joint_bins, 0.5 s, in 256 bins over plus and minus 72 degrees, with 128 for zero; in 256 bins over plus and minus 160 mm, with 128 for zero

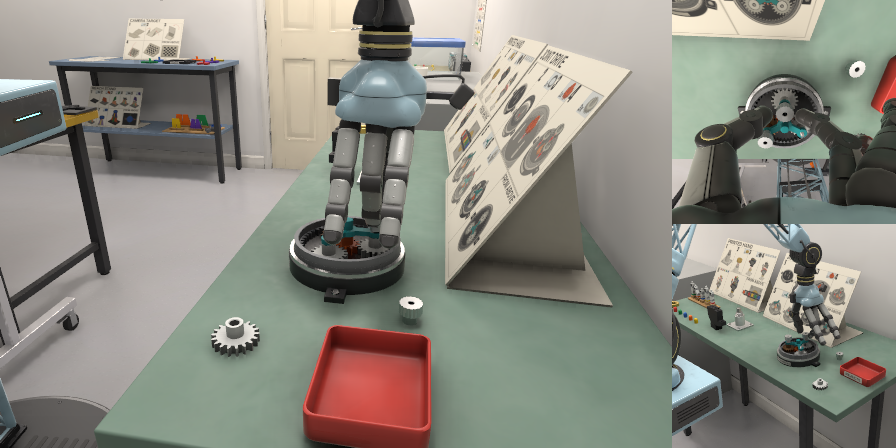R joints -29 37 -30 108 26 41 82, 687 42 92, 0 0 -100, -14 -99 0, 31, tips 0 -28 175, 30 124 157, 0 26 178, -30 118 163. Torso joints 472. Camera 681 -533 313, -7 91 -40, 100 8 1

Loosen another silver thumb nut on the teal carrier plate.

116 134 111 128 146 134 192 51 128 128 128 128 128 128 128 128 128 128 126 129 128
